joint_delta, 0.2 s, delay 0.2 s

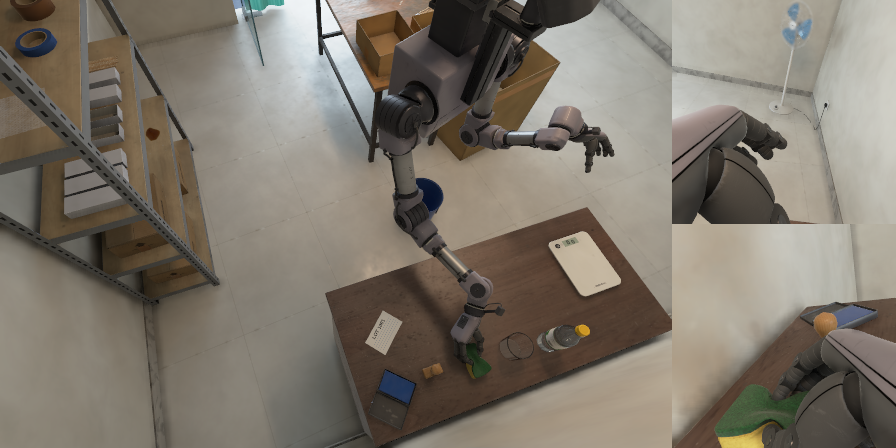R joints 20 4 71 126 59 -46, 633 -357 857, 77 -18 -62, -19 -98 6, 23, tips 17 31 122, 22 68 124, 5 70 124, -11 40 62, -27 38 56. L joints 0 -2 132 -35 -87 91, 448 362 1089, 71 -7 -70, -4 -100 5, 96, tips 15 12 123, 26 -105 124, 5 -106 125, -16 -106 122, -40 -102 103. Torso joints 532. Base. Camera 481 -782 2093, -36 28 -89, 63 78 -1

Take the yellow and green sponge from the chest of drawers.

R410507728561588384493t499499501i500498501m500495500r500500497l500501497 L499500501500500500500 B500500500
